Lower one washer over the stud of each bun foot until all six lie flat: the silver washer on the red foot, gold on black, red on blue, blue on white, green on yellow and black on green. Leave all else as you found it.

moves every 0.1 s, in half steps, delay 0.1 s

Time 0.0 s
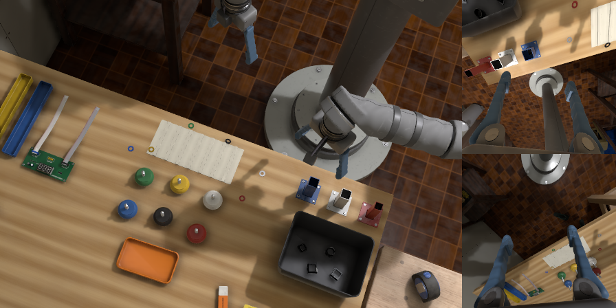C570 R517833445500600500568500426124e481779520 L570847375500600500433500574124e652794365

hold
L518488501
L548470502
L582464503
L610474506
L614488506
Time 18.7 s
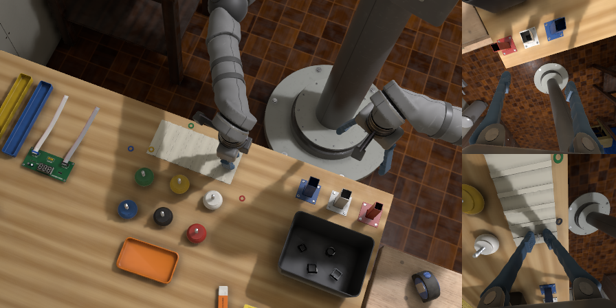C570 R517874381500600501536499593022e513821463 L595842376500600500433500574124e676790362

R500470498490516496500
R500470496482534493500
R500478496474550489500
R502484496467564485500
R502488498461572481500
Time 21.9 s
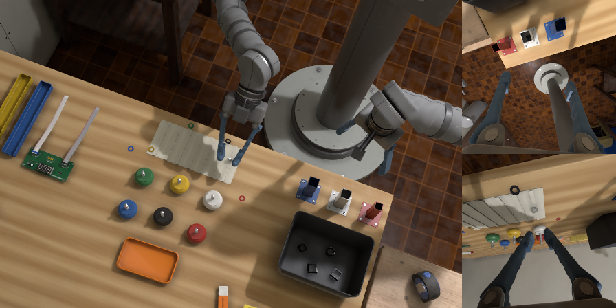C570 R514859375474571434593500464023e516848492 L595842376500600500433500574124e676790362

hold
hold
R502532512
R505560522
R507574526
R507564520
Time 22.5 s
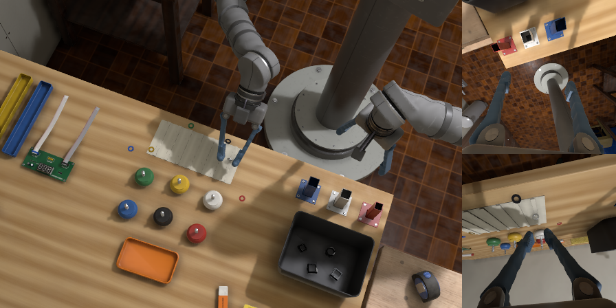C570 R515865377474571435593500464023e517850496 L595842376500600500433500574124e677790362

R505548514
R502534510
hold
R500510502
R500504500
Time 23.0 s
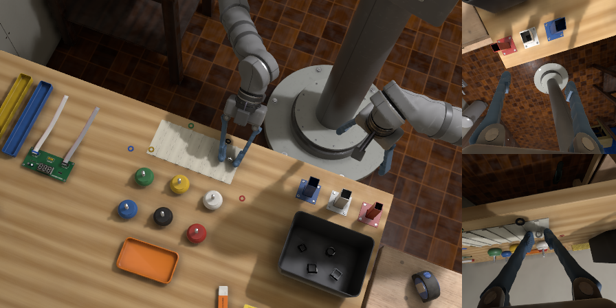C570 R516872379474571434593500464023e518852500 L595842376500600500433500574124e677790362

hold
R500502500500500500488
hold
hold
hold
hold
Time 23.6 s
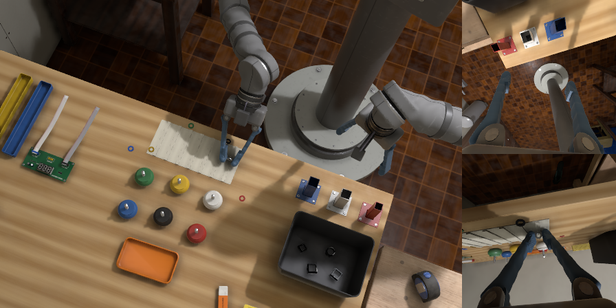C570 R516872379474571434593500464015e518852500 L595842376500600500433500574124e676790362

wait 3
R502494500
R502486500502498502500
R500470500504490510500
R498458498511478522500
R498448498519460539500
R498438496528444555500
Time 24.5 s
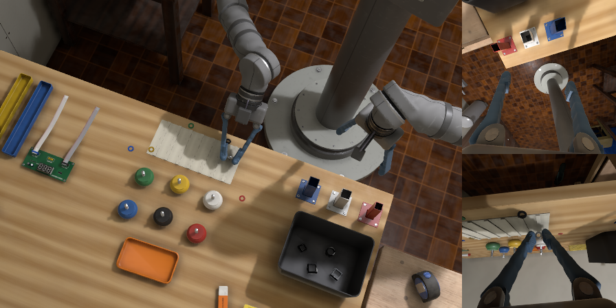C570 R516867379474571435596512474015e515849498 L595842376500600500433500574124e676790362

R498436490535432569500
R491438480537426575500
R487452462539424577500
R482466449539424577500
R480482437539424577500
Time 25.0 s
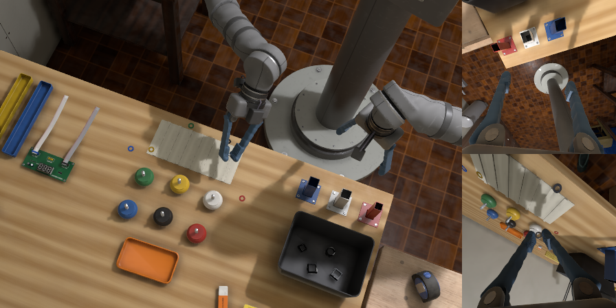C570 R514856374468573439577557528015e506835488 L595842376500600500433500574124e676790362

R480490433539422577500
R477496431541422577500
R477498431545420574500
R477500431547422572500
R477500431549422570500
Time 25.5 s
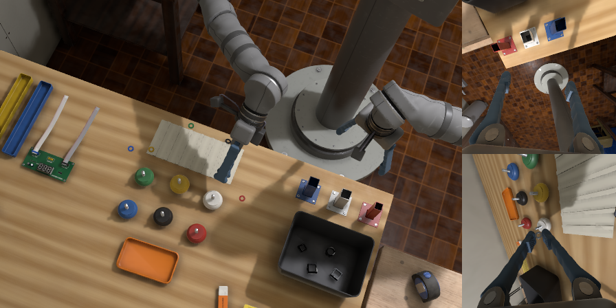C570 R509855360462572442513566574015e504821475 L595842376500600500433500574124e676790362

R477498431551422570500
R477498431551422570500
R477500431551422570500
R480504435548426566500
R482510447542434558500
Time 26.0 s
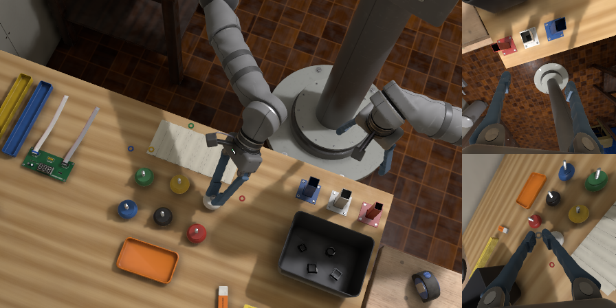C570 R505855346456572447446526580015e509809461 L595842376500600500433500574124e676790362

R487516462534446549500
R493516478521464531500
hold
R500504496504492506500
hold
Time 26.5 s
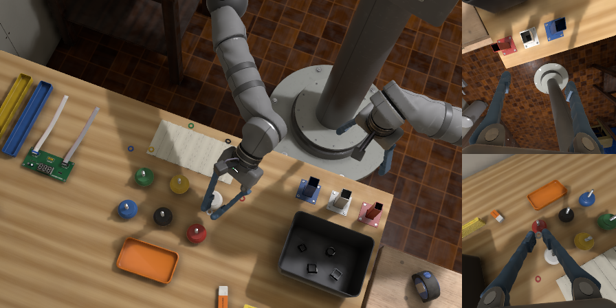C570 R503857341454571447425500566015e513806457 L595842376500600500433500574124e676790362

hold
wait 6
R479510477
R460518455
R454526446
R462528453
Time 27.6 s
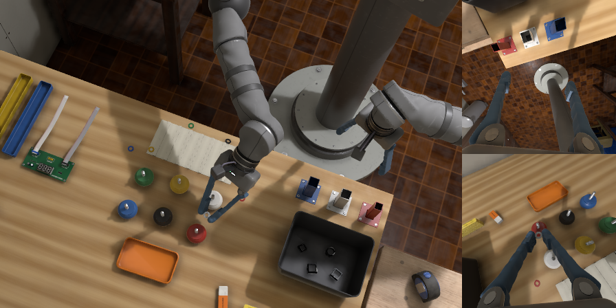C570 R499859337454571447425500566015e517806453 L595842376500600500433500574124e676790362

R475524469498500502500
R487518484
hold
R500506498
hold
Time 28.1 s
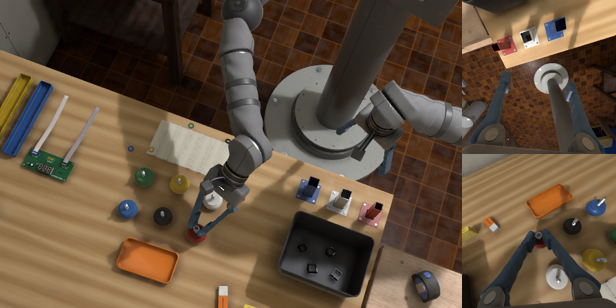C570 R495863332453571447425500566015e521807450 L595842376500600500433500574124e676790362

hold
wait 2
R500502500
hold
R500504500
R498504500
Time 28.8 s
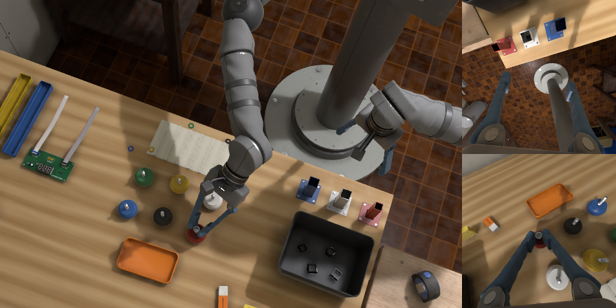C570 R495864332453571447425500566015e522807449 L595842376500600500433500574124e676790362

hold
hold
hold
R498500502
hold
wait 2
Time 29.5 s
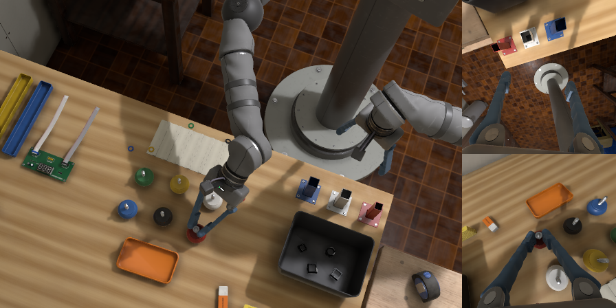C570 R495864332453571447425500566015e521807450 L595842376500600500433500574124e676790362

hold
R502502500
hold
R504502498
hold
R500500498
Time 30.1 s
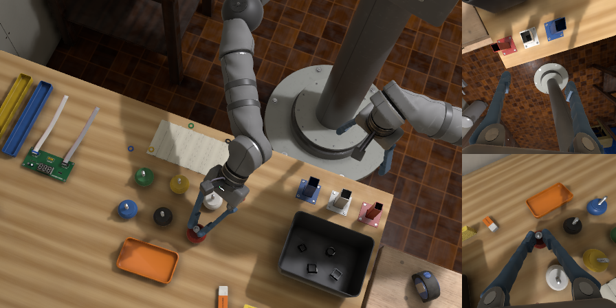C570 R495864332453571447425500566015e522807449 L595842376500600500433500574124e676790362

hold
R498500500
R498500502
hold
hold
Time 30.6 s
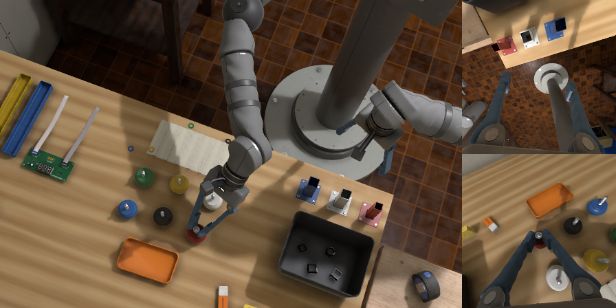C570 R495864332453571447425500566015e522807450 L595842376500600500433500574124e676790362

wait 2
R500502500
hold
R500504500
hold
R500506500
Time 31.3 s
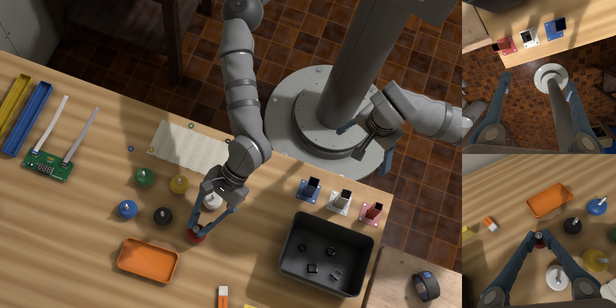C570 R495864332453571447425500566015e521807450 L595842376500600500433500574124e676790362

R500508500
R500508500
hold
hold
R500500500
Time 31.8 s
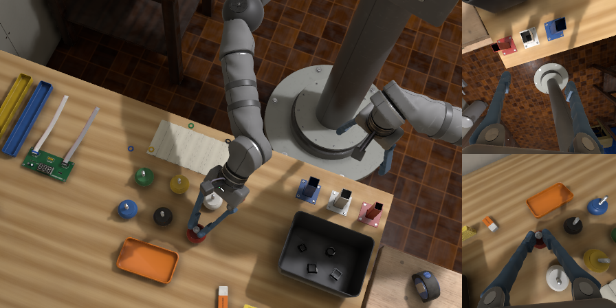C570 R495864332453570447425500566015e522807449 L595842376500600500433500574124e676790362

R500496500
R500494500
hold
R500498498
hold
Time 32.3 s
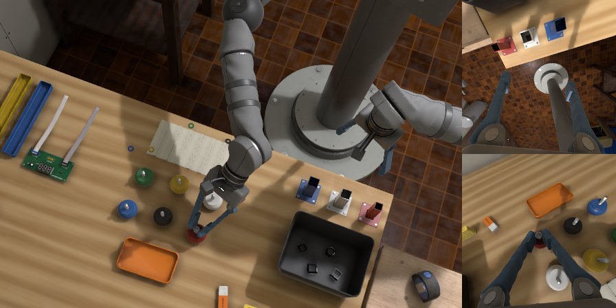C570 R495864332453571447425500566015e522807449 L595842376500600500433500574124e676790362

R498502500
hold
R498502500
hold
R500500498
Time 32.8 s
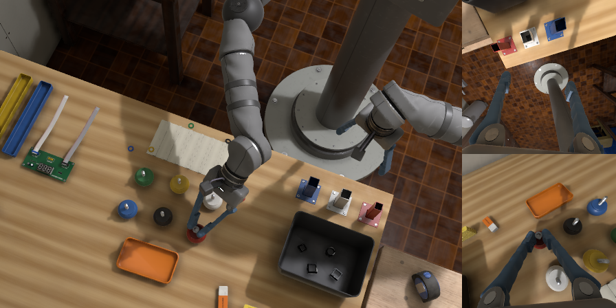C570 R495864332453571447425500566015e522807449 L595842376500600500433500574124e676790362

hold
hold
hold
R502500500
hold
hold
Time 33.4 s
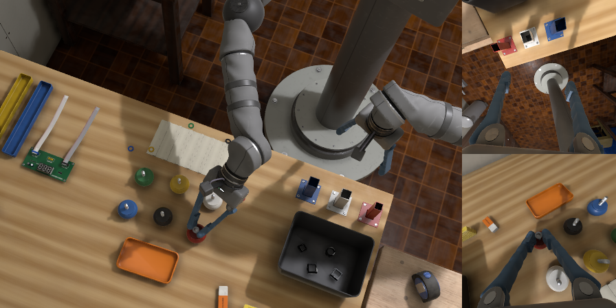C570 R495864332453571447425500566015e522807449 L595842376500600500433500574124e676790362

R500500502
hold
R498500502
R498500500
R498500498
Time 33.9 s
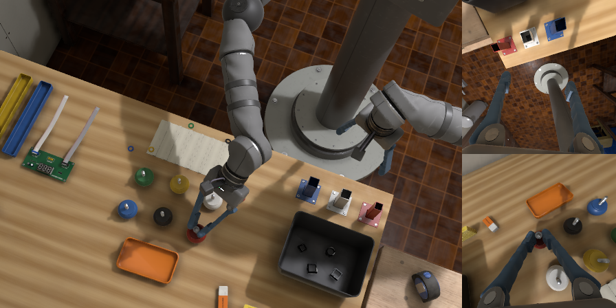C570 R495864332453571447425500566015e522807449 L595842376500600500433500574124e676790362

hold
R500500498
hold
hold
R502502500
hold
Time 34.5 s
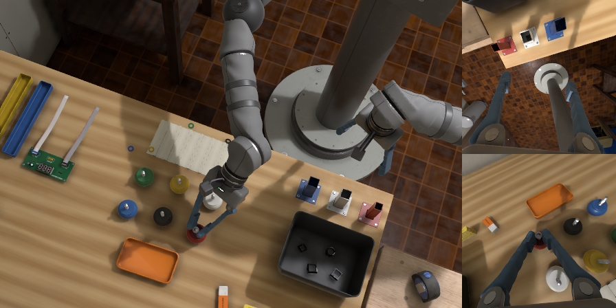C570 R495864332453571447425500566015e522807449 L595842376500600500433500574124e676790362

R502504500
R500504500
R500506500
R500506500
hold
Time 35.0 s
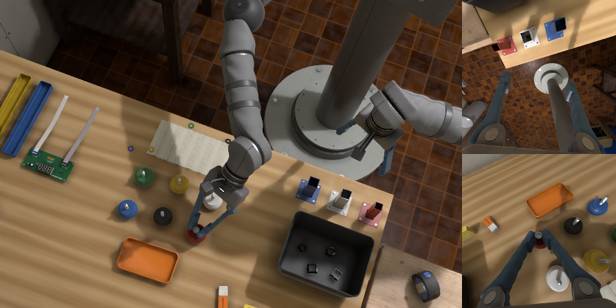C570 R495865332453571447425500566015e522807449 L595842376500600500433500574124e676790362

hold
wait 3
R500500500500500500510
hold
hold
hold
